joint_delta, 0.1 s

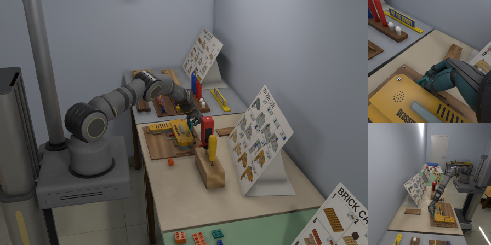R joints -35 74 20 53 -35 23 68, 492 473 50, -25 41 -88, 97 11 -23, 3, tips 13 32 104, 20 47 105, 6 48 105. Torso joints 583. Base. Camera 146 -1109 901, 17 87 -46, 98 -20 -1

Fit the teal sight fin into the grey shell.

R472478447538487458560497t501513495i499493498m499495497
